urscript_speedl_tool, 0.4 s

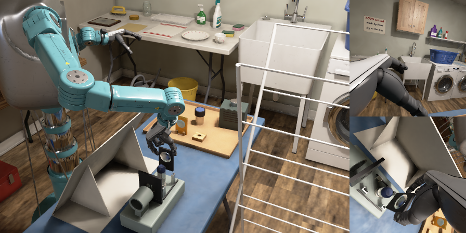R -35 724 947, 35 94 2, -85 30 44, 36, tips 15 12 124, 15 82 126, 6 45 63. L -193 578 1603, 84 54 -10, -30 30 -91, 96, tips 15 12 123, 21 -106 124, 4 -106 125. Base. Camera 909, 0 52 85, 100 0 0

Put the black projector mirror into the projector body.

speedl(in_tool([0.008, 0.000, 0.012, 0.00, 0.01, 0.02]), a=5) # right
rq_move(199) # right
set_thumb([0.000, 0.000, 0.000]) # right
set_index([0.000, 0.000, 0.000]) # right
set_middle([0.000, 0.000, 0.000]) # right
speedl(in_tool([0.000, 0.000, 0.000, 0.00, 0.00, 0.00]), a=5) # left
rq_move(0) # left
set_thumb([0.000, 0.000, 0.000]) # left
set_index([0.000, 0.000, 0.000]) # left
set_middle([0.000, 0.000, 0.000]) # left
set_base([0.000, 0.000, 0.000])
